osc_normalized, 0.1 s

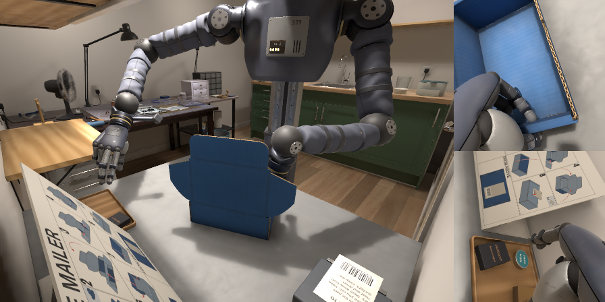R 493 -417 129, 26 -13 -96, 88 45 18, 96, tips 15 -12 123, 24 104 125, 6 106 125, -10 40 66, -22 39 60. L 393 28 39, -17 37 -91, -23 88 41, 4, tips 15 -31 123, 18 -55 122, 6 -45 63, -10 -44 56, -22 -42 51. Base. Camera 932 77 440, -87 -30 -39, -32 95 0

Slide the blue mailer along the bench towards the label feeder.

[0.028, -0.052, -0.012, -0.014, -0.002, 0.049, -1.00, 0.000, 0.000, 0.000, 0.000, 0.000, 0.000, 0.000, 0.000, 0.000, 0.000, 0.000, 0.000, 0.000, 0.000, 0.000, 0.000, 0.000, 0.000, 0.000, 0.000, 0.000, 0.83, 0.005, 0.007, 0.000, 0.005, -0.011, 0.006, 0.000, 0.000, 0.000, 0.000, 0.000, 0.000, 0.000, 0.000, 0.000, 0.000, 0.000, 0.000]
